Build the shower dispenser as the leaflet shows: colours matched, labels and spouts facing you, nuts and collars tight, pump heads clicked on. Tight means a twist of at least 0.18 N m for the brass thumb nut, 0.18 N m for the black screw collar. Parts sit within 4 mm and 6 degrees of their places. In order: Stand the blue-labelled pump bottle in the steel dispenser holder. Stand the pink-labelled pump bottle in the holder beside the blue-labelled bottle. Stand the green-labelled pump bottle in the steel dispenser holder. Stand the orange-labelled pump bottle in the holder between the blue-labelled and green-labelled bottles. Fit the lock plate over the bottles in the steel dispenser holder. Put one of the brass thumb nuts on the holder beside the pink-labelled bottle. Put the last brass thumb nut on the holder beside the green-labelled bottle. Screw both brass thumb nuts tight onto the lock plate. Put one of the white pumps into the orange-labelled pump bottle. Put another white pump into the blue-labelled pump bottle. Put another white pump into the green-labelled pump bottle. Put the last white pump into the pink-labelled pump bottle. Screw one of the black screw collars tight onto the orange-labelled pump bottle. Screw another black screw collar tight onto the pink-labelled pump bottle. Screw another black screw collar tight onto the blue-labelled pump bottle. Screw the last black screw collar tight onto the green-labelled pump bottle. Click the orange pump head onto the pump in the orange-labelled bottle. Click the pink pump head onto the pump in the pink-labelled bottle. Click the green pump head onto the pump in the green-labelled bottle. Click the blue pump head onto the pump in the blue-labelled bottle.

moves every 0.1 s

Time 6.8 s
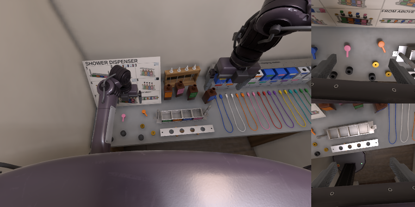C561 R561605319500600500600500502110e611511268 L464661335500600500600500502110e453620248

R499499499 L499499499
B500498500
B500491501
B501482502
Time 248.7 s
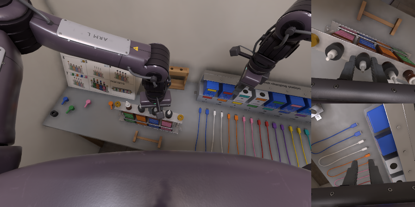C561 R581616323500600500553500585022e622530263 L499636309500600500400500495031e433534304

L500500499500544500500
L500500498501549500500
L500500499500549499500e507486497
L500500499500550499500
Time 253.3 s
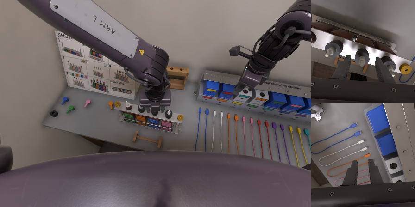C561 R581616323500600500553500585022e621530263 L499632309500600500600500502050e449506292

L478463501
L463472502
L451487503500499501500
L446495504499491502500
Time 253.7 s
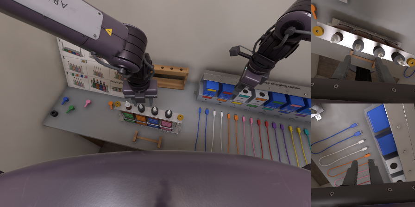C561 R581616323500600500553500585022e621530264 L484620311500600501600500503050e435497285

L445498505499481504500
L445500504500475506500e467506496
L446503503500473506500e459517500
L446508503501473506500e455527503
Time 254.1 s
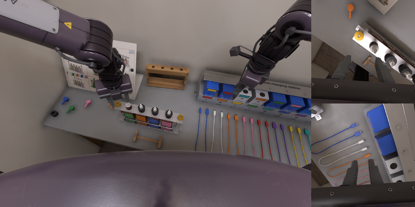C561 R582616323500600500553500585022e622530263 L460620313493600498593507537050e418499282

L446513504502473507500e457533503
L447517504502474507500e460536501
L449519504502474507500e463538499
L450519503503474507500e466538496
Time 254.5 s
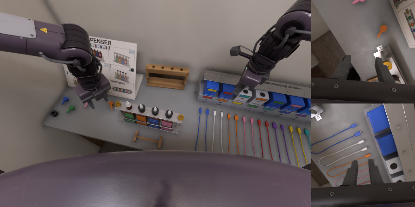C561 R582616323500600500553500585022e622530263 L437627315485599496569513571050e399515282

L449520503504474507500e472534493
L449520503505474507500e477530491
L450519504505474507500e483523492
L450519504506474507500e485522491
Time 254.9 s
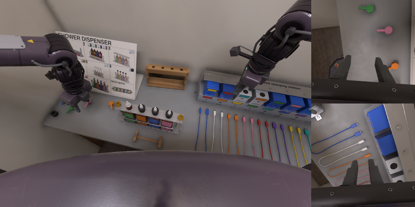C561 R582616323500600500553500585022e622530263 L415637316477597494534514593050e388528277

L450520504506474508500e485527491
L450520504507475508500e488526492
L450519503507475508500e491522493
L451519503506479506500e491521491
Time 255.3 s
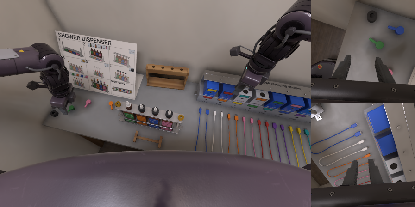C561 R582616323500600500553500585022e622530263 L392646318468594492493506600050e382539272

L451519504505485504500e492520491
L452519504504492503500e494516492
L454519503e495516494
L463515503e497513496
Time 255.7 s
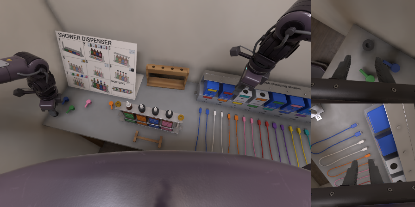C561 R582616323500600500553500585022e622530263 L370655320465593492478500598050e378547268

L474510502e500508500
L487504501
hold
L501499499
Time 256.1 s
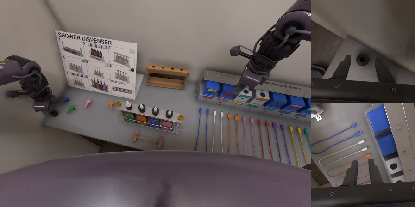C561 R582616323500600500553500585022e622530263 L363658321465593492479500598050e378549267

hold
hold
hold
hold
L502499499
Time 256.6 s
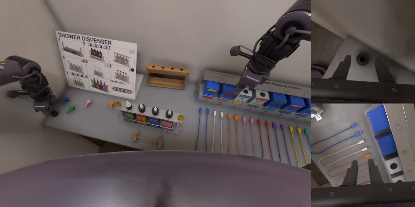C561 R582616323500600500553500585022e622530263 L363658321465593492479500598050e378549267

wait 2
L501499499
hold
L500503499
L499513499500499500500e504510506
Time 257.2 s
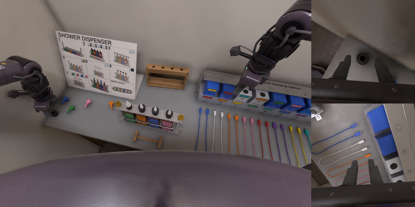C561 R582616323500600500553500585022e622530263 L363658321465593492479500598050e378549268

L499520498e505515507
L499519498
L500514499
hold
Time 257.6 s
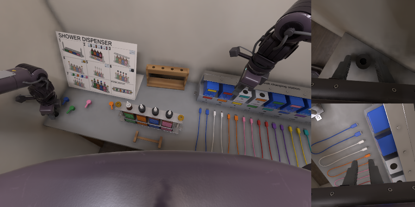C561 R582616323500600500553500585022e622530263 L363667321465593492478500598050e380555270

hold
hold
L500499499
L500499499500500500493
hold
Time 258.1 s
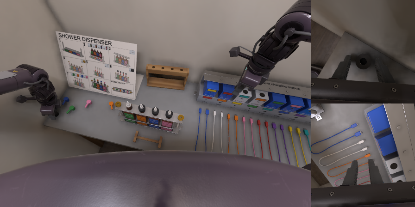C561 R582616323500600500553500585022e622530263 L363668321465593492478500598050e380555270

hold
hold
L500499499500500500493
hold
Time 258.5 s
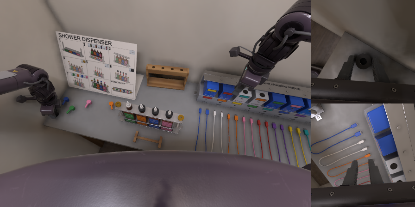C561 R582616323500600500553500585022e622530263 L363667321465593492478500598036e380555270

L501499499501500500493
hold
L500499499500500500493
hold
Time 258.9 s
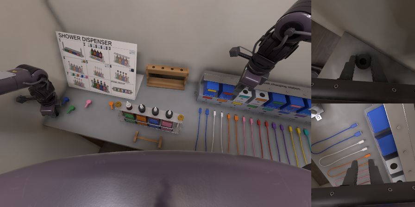C561 R582616323500600500553500585022e622530263 L363667321465593492478500598031e380555270

L501496499500498500500
L503486499502495499500
L508478501505490498500
L519477502508480497500
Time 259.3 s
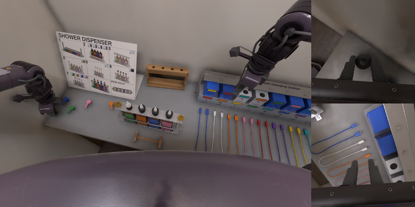C561 R582616323500600500553500585022e622530263 L364662321467594493470497595031e378553267

L530478505510473496500
L536480506510470495500
L539483506509469495500
L539485504508469494500
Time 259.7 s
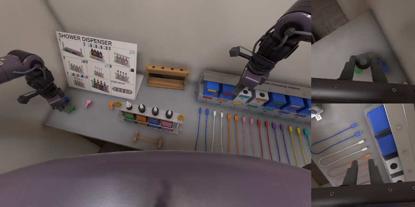C561 R582616323500600500553500585022e622530264 L379654324477597495431487571031e377551265

L539485503508469494500
L539484502507468494500
L539485500506468494500
L539485500505468493500
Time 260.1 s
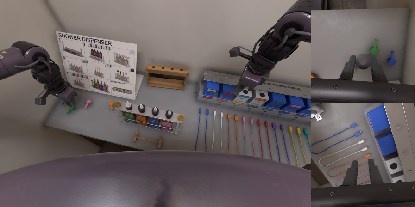C561 R582616323500600500553500585022e622530263 L397647325488599497405489529031e377551265

L539485500504468493500e502496505
L539485500504467493500
L539484500503467493500
L539484498501468493500
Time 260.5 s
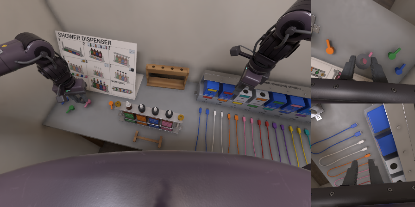C561 R582616323500600500553500585022e622530263 L414640326499600500402499479031e377549266

L539485497500468492500
L539485496500468492500e503495507
L538485495499468492500e503493506
L538484494498468492500e503497506
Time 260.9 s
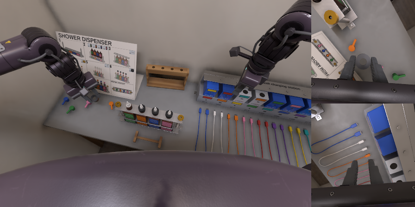C561 R582616323500600500553500585022e622530263 L432634325511599502424510436031e378549268

L539484494497468492500e505500506
L539484493496468492500e505501508
L538484492495468491500e505501505
L537486491494468491500
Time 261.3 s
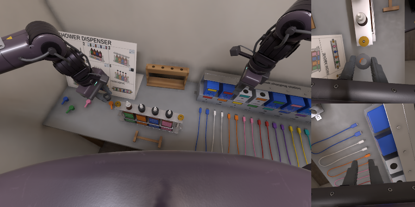C561 R582616323500600500553500585022e622530263 L449626322522598505465512407031e379548270

L538488490494469491500
L538491489493470491500
L534493490493473491500
L525496492495480493500
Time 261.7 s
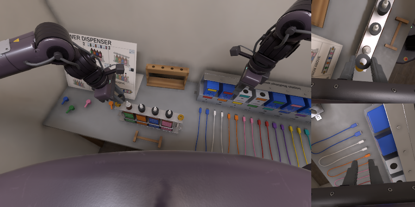C561 R582616323500600500553500585022e622530263 L466622318532595507511504401031e381550274

L515498494497488496500
L506499496498495498500
L501500499
hold
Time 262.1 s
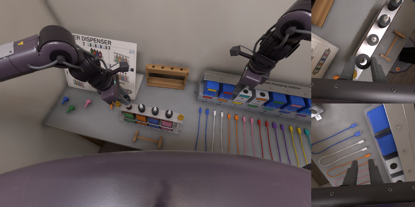C561 R582616323500600500553500585022e622530263 L470622317535593508522500402031e382551274

hold
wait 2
L498499498
hold
hold
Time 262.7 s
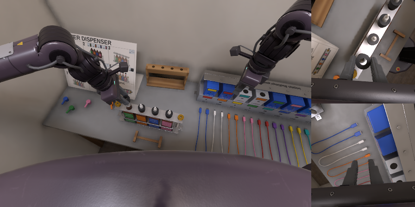C561 R582616323500600500553500585022e622530263 L470622316535593508522500402031e382551274

hold
L499504500
L498509500501500499500
L498515499
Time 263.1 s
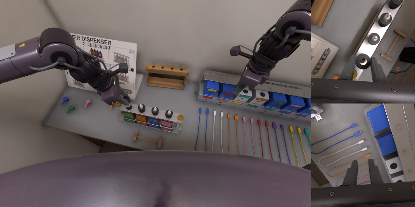C561 R582616323500600500553500585022e622530263 L469624317535593508522500402031e381552274

L498519498
L499517498e502504502
L500513499
L500509500
